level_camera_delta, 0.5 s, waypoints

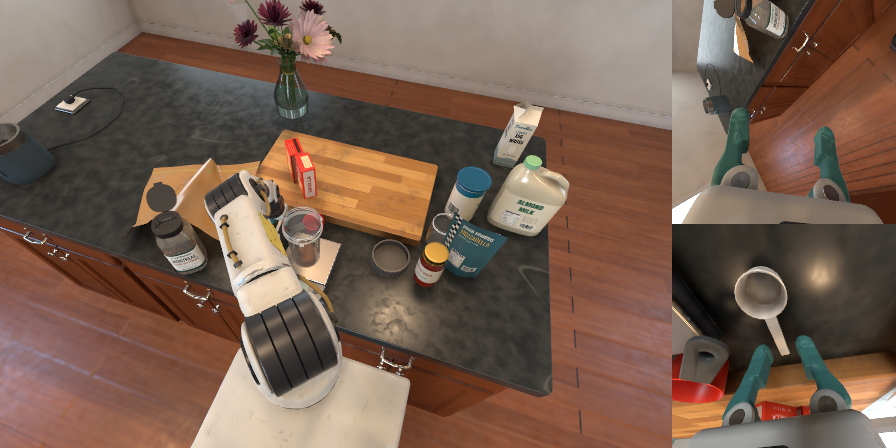R -177 887 645, 5 97 24, -98 0 21, 27. L -553 562 92, -3 73 68, 12 68 -73, 72. Camera 917, 0 82 58, 100 0 0

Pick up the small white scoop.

R500504500501500500473 L500500500500500500500
